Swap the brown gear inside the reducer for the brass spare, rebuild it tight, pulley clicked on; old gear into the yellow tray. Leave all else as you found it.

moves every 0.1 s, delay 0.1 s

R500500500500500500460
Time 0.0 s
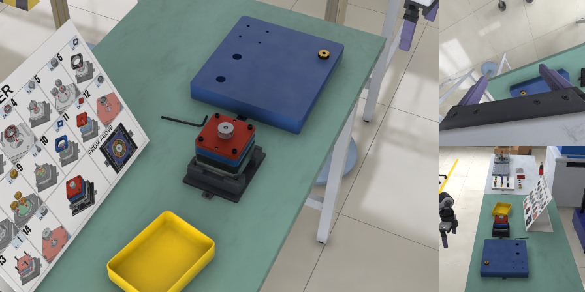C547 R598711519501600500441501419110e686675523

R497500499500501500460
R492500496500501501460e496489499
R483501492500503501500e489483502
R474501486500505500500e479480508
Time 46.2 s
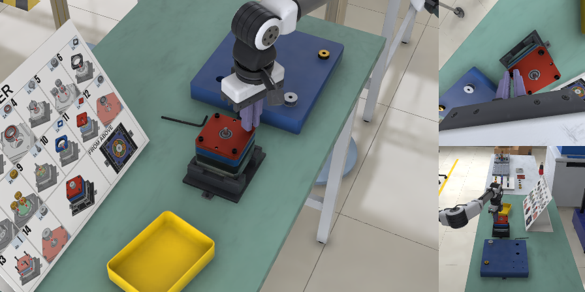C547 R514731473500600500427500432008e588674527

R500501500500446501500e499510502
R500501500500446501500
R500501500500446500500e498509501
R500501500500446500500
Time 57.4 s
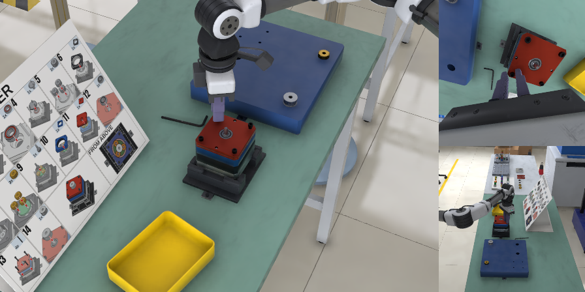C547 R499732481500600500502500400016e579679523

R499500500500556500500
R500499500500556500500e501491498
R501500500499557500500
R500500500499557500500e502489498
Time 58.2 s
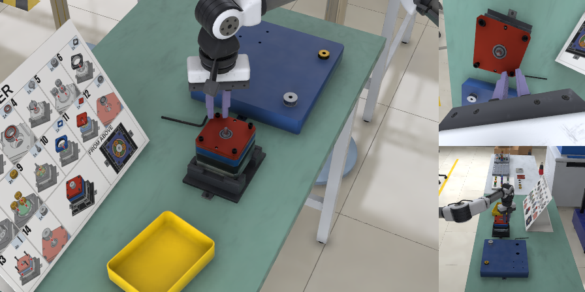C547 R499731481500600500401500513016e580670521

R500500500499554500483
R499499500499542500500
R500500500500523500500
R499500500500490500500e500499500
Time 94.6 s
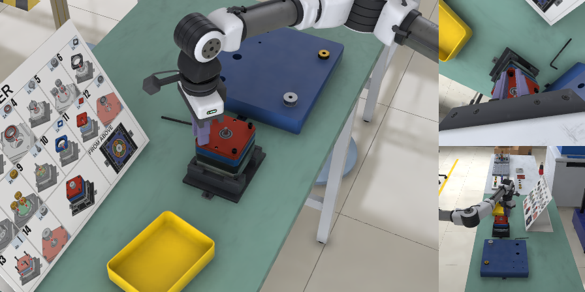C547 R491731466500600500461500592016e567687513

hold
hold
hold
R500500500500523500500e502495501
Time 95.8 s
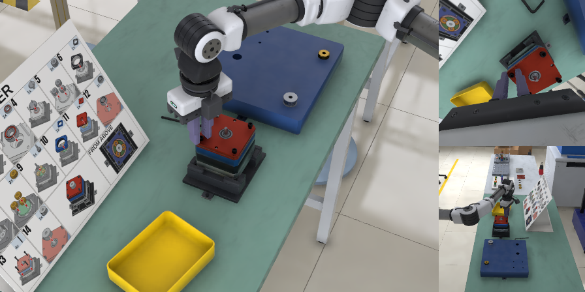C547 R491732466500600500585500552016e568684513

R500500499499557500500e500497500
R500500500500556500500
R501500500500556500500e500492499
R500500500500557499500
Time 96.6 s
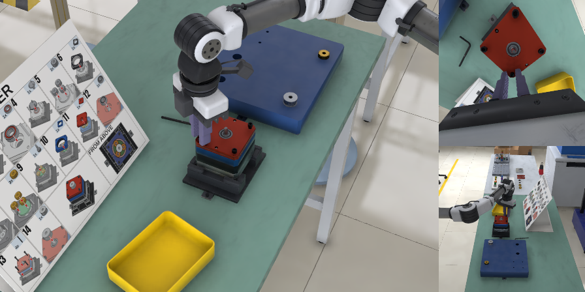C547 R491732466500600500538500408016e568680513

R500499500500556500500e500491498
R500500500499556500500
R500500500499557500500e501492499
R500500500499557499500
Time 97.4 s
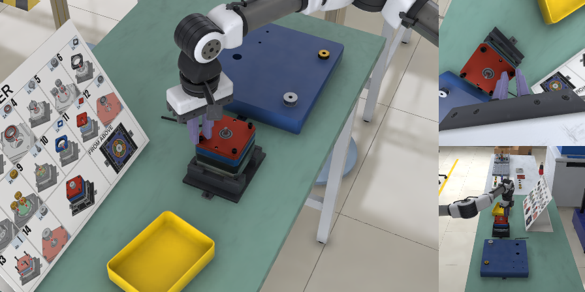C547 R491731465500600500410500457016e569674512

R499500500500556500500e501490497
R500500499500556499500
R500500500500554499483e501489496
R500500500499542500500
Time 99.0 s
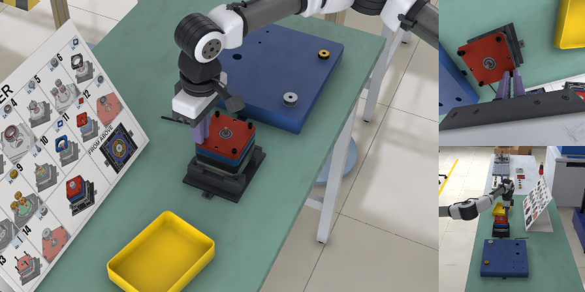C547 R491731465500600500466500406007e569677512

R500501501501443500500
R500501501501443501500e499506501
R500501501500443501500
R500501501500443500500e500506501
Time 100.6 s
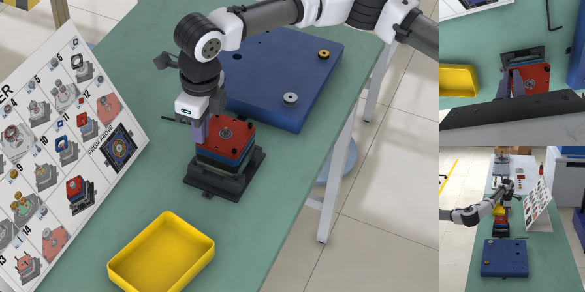C547 R491731465500600500521500598007e567686513

R500501501500446501510
R500501501500458501500
R500501501500473500500
R500501501501487500500
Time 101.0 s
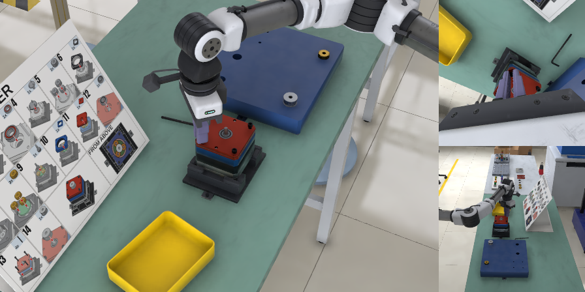C547 R491731466500600500461500592017e567687513

R500501500500495500500
hold
hold
hold
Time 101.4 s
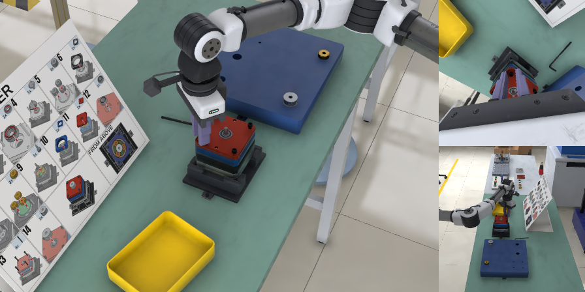C547 R491731466500600500457500590017e567688513

hold
R500500500500523500500e502495501
R500500500500546500500
R500500500500557500500e502495501
R500500500500557499500
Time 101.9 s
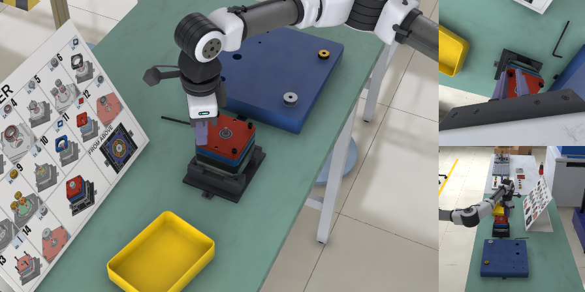C547 R491732465500600500507500600017e568686513

R500499500500557499500e500495499
R500499499500557500500
R500500500500557500500e502495501
R500501500500557499500
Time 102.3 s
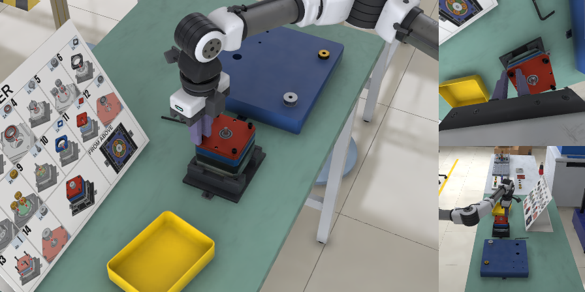C547 R491731465500600500578500563017e568684513

R500500500500557499500e500495499
R500500499500557500500
R500500500500557500500e501494500
R500500500500557500500
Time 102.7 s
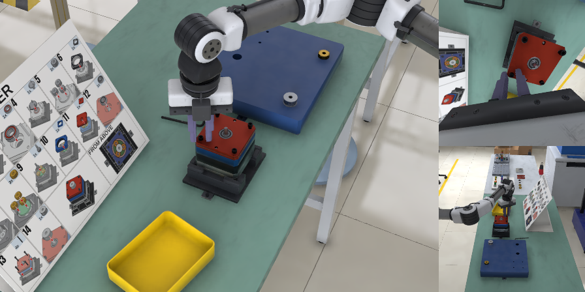C547 R491732465500600500599500486017e568683513

R500499500500557499500e501493499
R500500500499557499500
R499500500499557500500e502492500
R500500500500557500500
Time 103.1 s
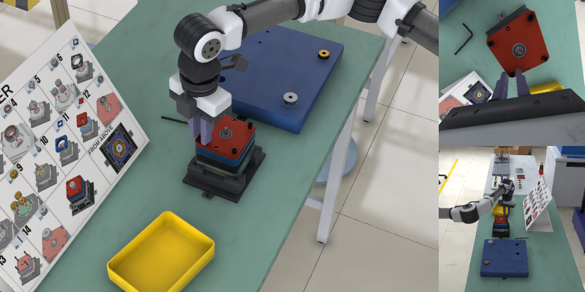C547 R491732465500600500558500419017e568680513

R500499500500557500500
R500500500500557499500e501494499
R500500500500557499500
R500500500500557500500e501492499
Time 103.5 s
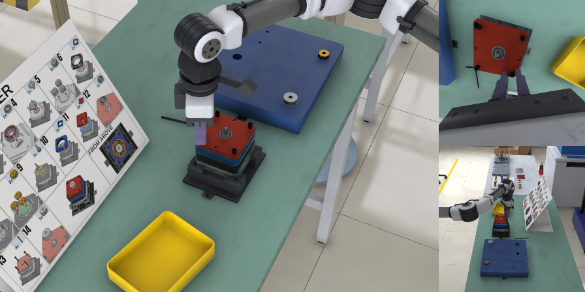C547 R491731466500600500480500402017e568677512

R500500500500557500500
R500500500499557500500e502491499
R500500500499557500500
R500500500500557500500e502490498
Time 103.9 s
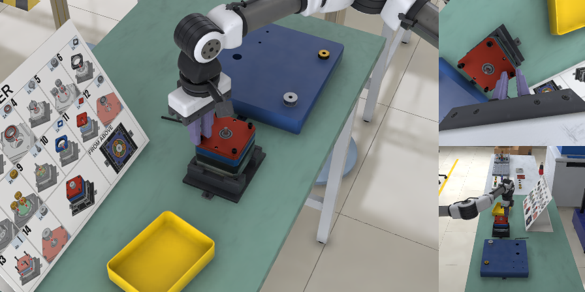C547 R491732465500600500421500439017e569675512

R500500500500557499500
R500500500500557500500e501489497
R500499500500557500500
R500499500500555500482e502490498
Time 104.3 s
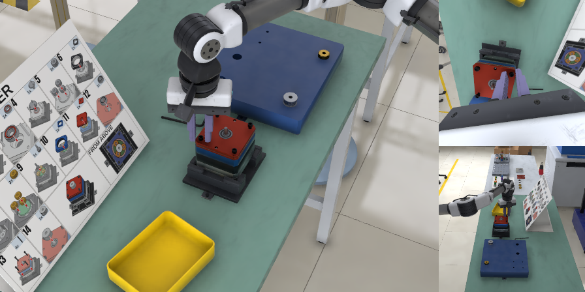C547 R491731465500600500401500516017e569671511

R499500500499543500500
R500500500499524500500
R500501500500490500500e500501500
R500500501501461501500
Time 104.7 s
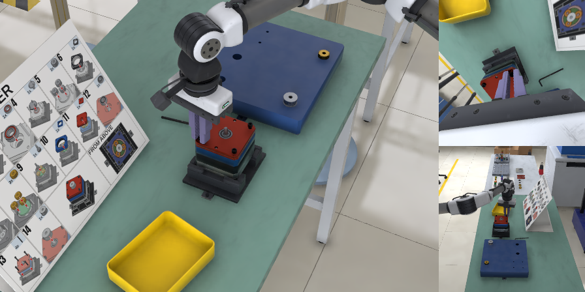C547 R491731465500600500420500561009e570669511

R500500501501446501500e499509503
R500500501500443500500
R500500500500443500500e498510502
R500501500500443500500
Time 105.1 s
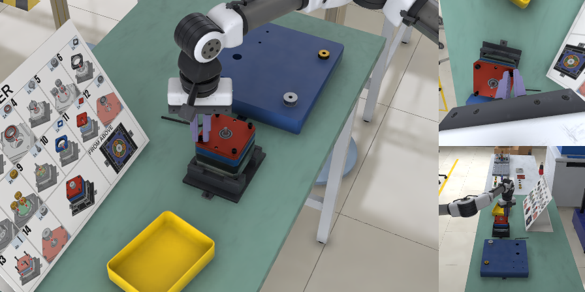C547 R491731465500600500401500490008e569672511

R500501501500443501500e499507502
R500501501500443500500
R500501501501443500500e500505501
R500501501501443501500
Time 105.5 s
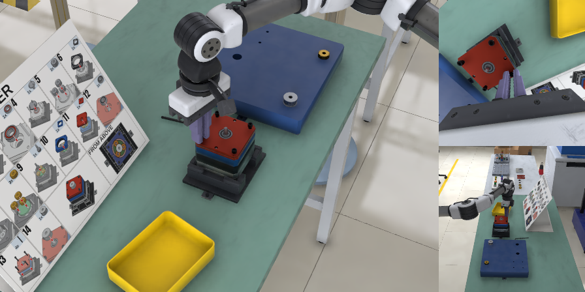C547 R491731465500600500448500415008e569676512

R500501501500443501500
R500501501500443500500e499507501
R500501501501443500500
R500501501501443500500e499505500
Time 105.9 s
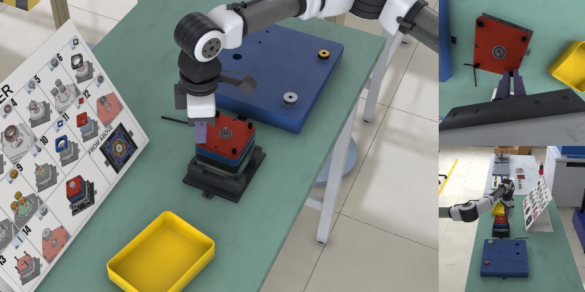C547 R491731465500600500517500401008e568679513

R500501501500443500500
R500501501500443500500e500505501
R500501501500443501500
R500501501501443501500e500504501
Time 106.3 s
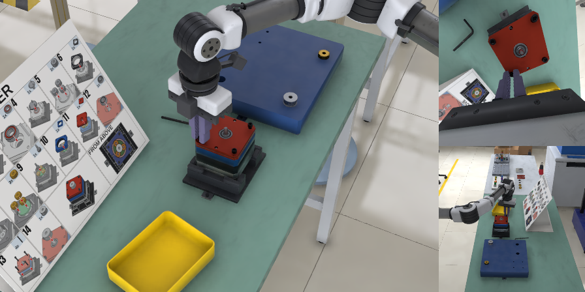C547 R491731465500600499589500454008e568682513

R500501501501443501500
R500501501501443500500e500503500
R500501501500443500500
R500501501500443501500e500504501
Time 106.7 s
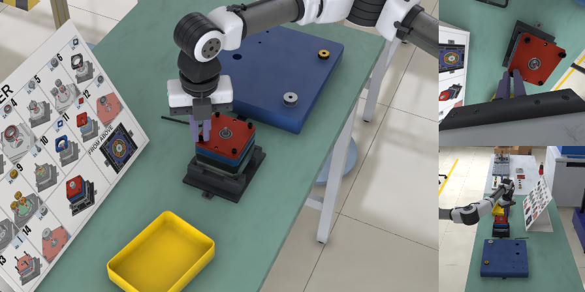C547 R491731465500600500597500523008e568683513

R500501501500443501500
R500501501501442501500e501502501
R500501501501442501500
R500501501500443500500e500501500
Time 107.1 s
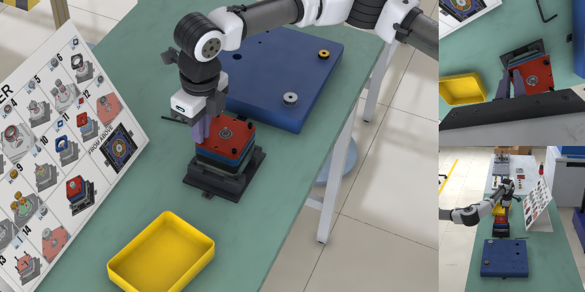C547 R491731465500600500549500587008e567685513

R500501501500443500500
R500501501500446500510
R500502501500458501509e500504501
R500502501500473501500
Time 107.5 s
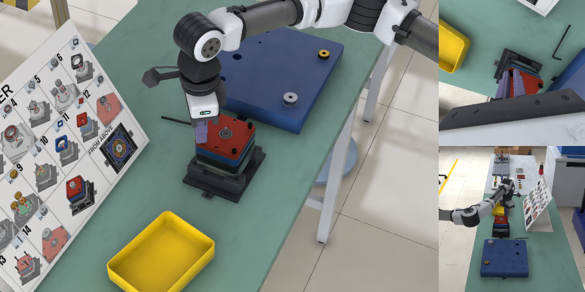C547 R491731465500600500468500595009e567687513

R500502501500487500500
hold
R500499500500499500500
hold
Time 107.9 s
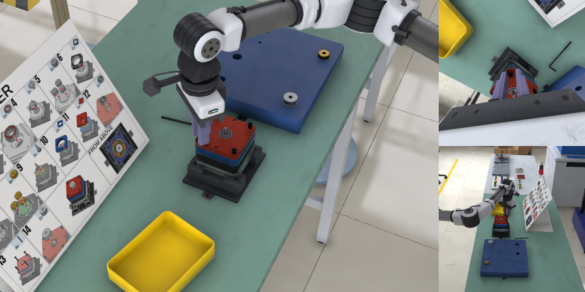C547 R491731466500600500458500591017e567687513

hold
hold
R500500499500523500500e499497499
R500500499500546500500
R500500500500557499500e501496500
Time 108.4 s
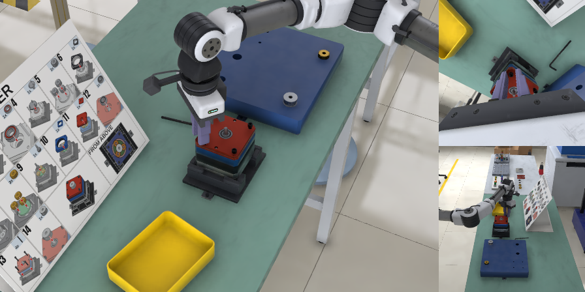C547 R491731465500600500477500597017e567686513

R500500500500557499500
R500500500500557500500e502495501
R500500500500557500500
R500500501500557500500e502495501
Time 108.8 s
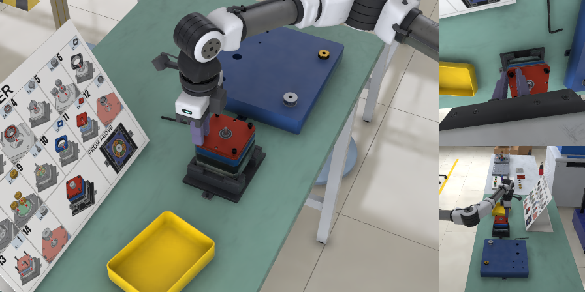C547 R491731465500600500555500584017e568685513

R500500500500557499500
R500500500500557499500e500495499
R500500499500557500500
R500500500500557500500e501494500
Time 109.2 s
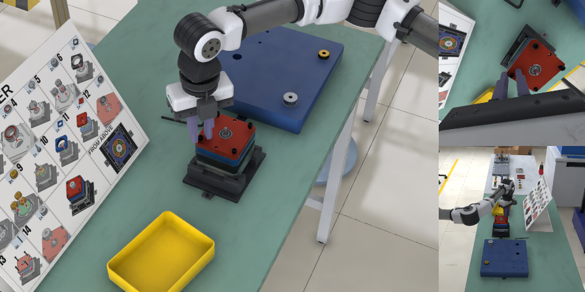C547 R491731466500600500596500527017e568684513

R500500500499557500500
R500500500499557500500e501494500
R500500500500557499500
R500499500500557499500e500492498
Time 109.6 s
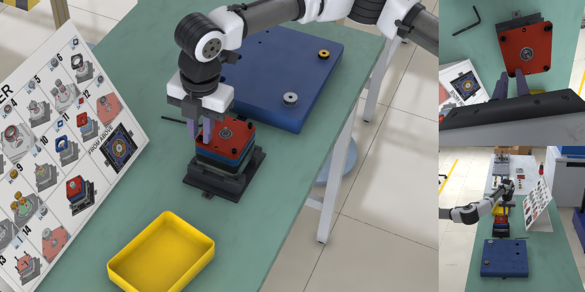C547 R491731465500600500586500448017e568682513

R500500499500557500500
R500500500500558500500e502493500
R500500500499558500500
R500499500499557500500e501492499
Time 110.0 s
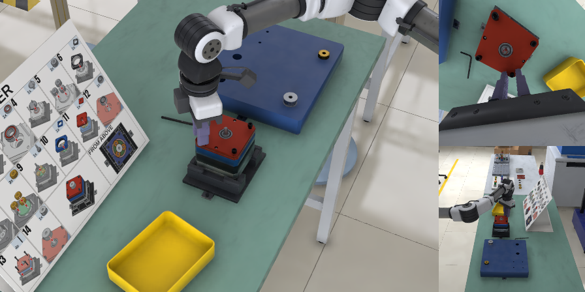C547 R491731466500600500510500401017e569679513

R500500500500557499500
R500500500500557499500e501491498
R500500500500557500500
R500500500500557500500e502491499
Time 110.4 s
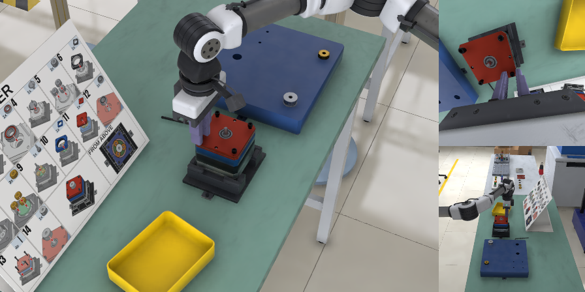C547 R491731465500600500435500424017e569675512

R500500500499557500500
R500500500499557500500e502491499
R500500500500557500500
R500499500500557500500e500489496
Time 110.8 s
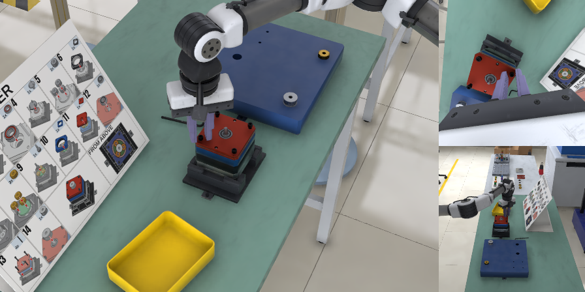C547 R491731466500600500401500486017e569673512

R500500499499555500482
R500500500500542500500
R500500500500523500500e500494498
R500500500500490500500
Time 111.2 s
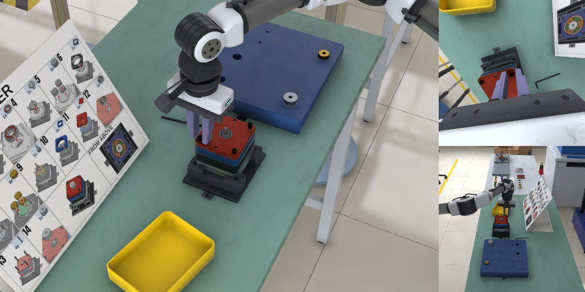C547 R491731466500600500417500556017e570670511

R500500501500462500500
R500500501500446500500e499508502
R500500500500443500500
R500500501500443500500
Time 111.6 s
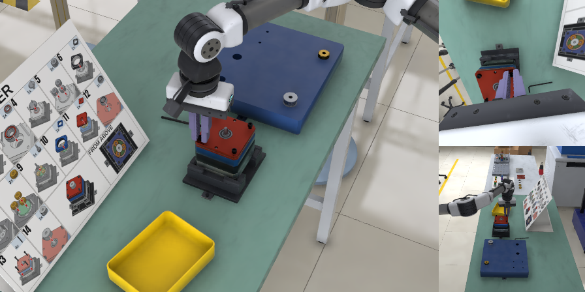C547 R491731465500600500402500520008e570671511

R500500501500443500500e500509503
R500500501500443501500
R500500501500443501500e499507502
R500500501500443501500
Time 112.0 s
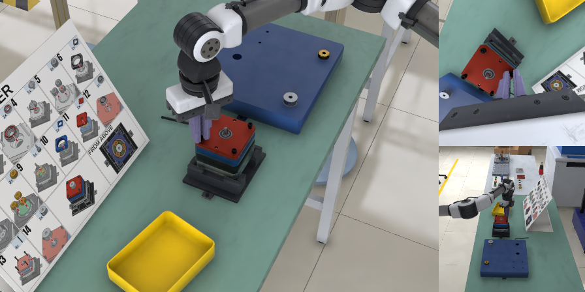C547 R491731465500600500424500434008e569676512

R500500501501443501500e499506501
R500500501501443501500
R500500501501443500500e499505500
R500500501501443500500
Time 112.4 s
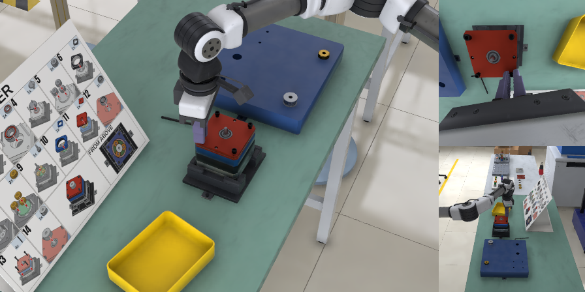C547 R491731465500600500496500400008e568679513

R500501501501443500500e499505500
R500501501500443501500
R500501501500443501500e500504501
R500501501501443501500
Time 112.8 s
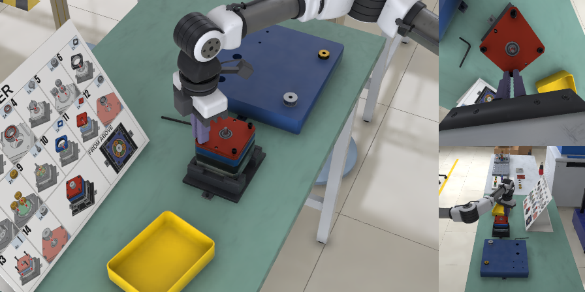C547 R491731465500600499563499422008e568681513

R500501501501443500500e500503500
R500501501501443500500
R500501501501443501500e500504501
R500501501500443501500
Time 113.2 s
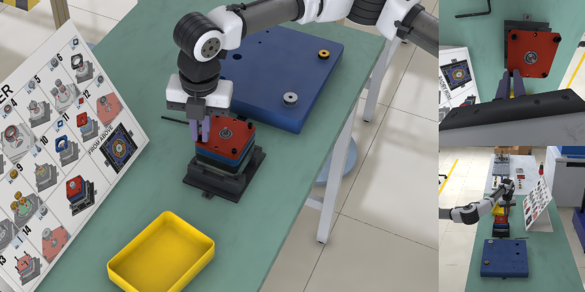C547 R491731465500600500600500503008e568684513

R500501501500443501500e500503501
R500501501500443500500
R500501501501442501500e501502501
R500501501501442501500
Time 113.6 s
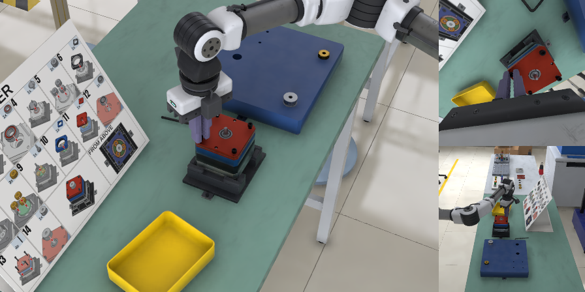C547 R491731465500600500567500575008e567685513

R500501501500443501500e499503500
R500501501500443500500
R500501501500446500510e500502500
R500501501500458500509
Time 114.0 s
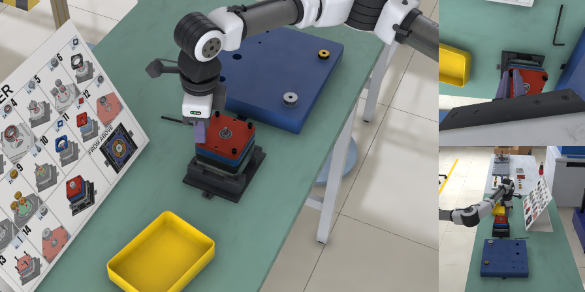C547 R491731465500600500501500600008e567686513

R500501501500473500500
R500501501500487500500
hold
hold
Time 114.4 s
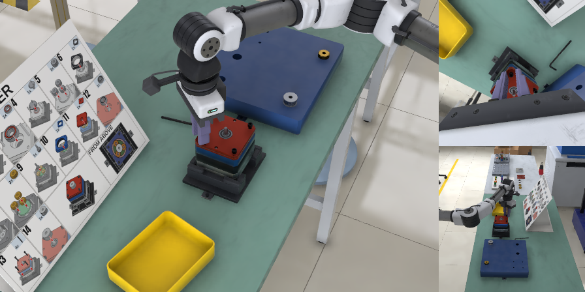C547 R491731466501600500458501591017e567687513

hold
hold
R500500500500522500500e500496500
R500500500500545500500
R500500500500556500500e500496500
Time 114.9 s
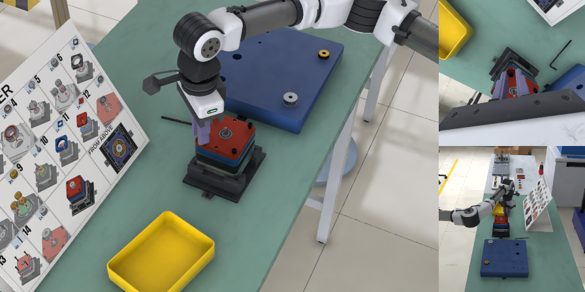C547 R491731465500600500468500595017e567687513

R501500500500557500500
R500500500500557499500e501496500
R500500500500557499500
R500500500500557499500e500495499
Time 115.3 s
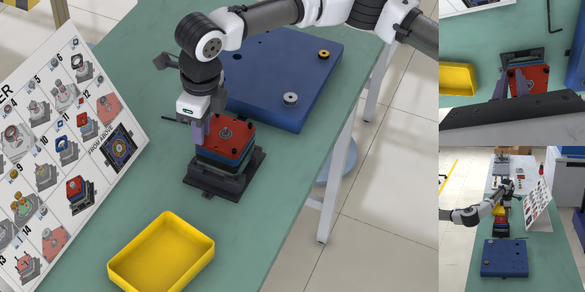C547 R491731466500600500546500589017e567686513

R500500500500557500500
R500499500500557500500e501494500
R500500500500557500500
R500500500500557499500e500495499
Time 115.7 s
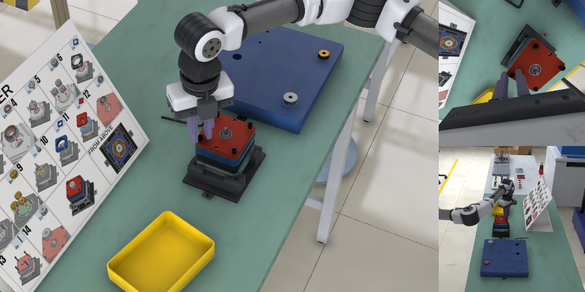C547 R491731465500600500596500527017e568684513

R500500500500557499500
R500499500500557500500e500493499
R500500500500557500500
R500500500500557500500e502492500
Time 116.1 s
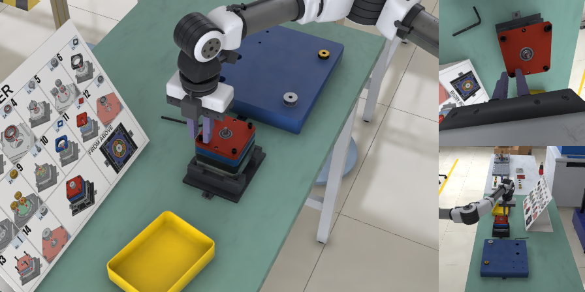C547 R491731466500600500586500449017e568682513

R500501500499557500500
R500500500499557500500e500493499
R500500500499557499500
R500499500500557499500e500493498
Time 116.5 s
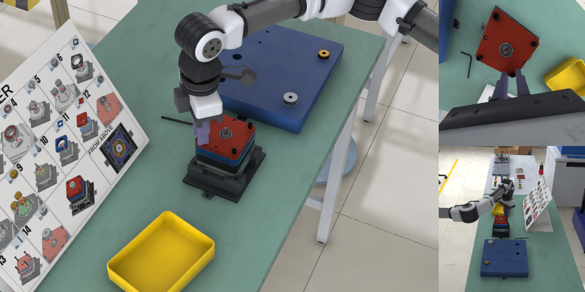C547 R491731466500600500521500402017e569679513

R500500499500557499500
R500500499500557500500e502491499
R500500500500558500500
R500499501500558500500e502490499
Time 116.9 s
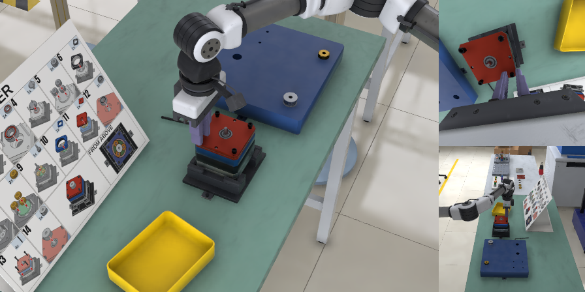C547 R491731465500600500443500418017e569677512

R500500500500557500500
R500500500500557500500e501491498
R500500499499557500500
R500500500499557500500e502490498
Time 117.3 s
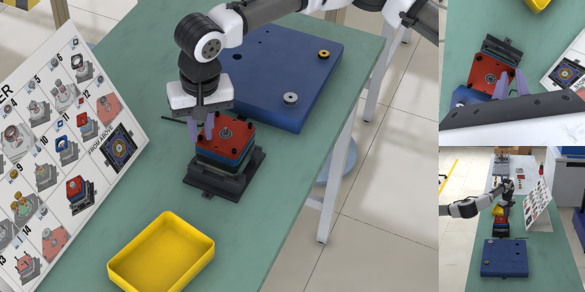C547 R491731465500600500401500486017e569673512

R500500500500554500483
R500499500500542500500
R499499500500523500500
R500500500500491500500e500499500
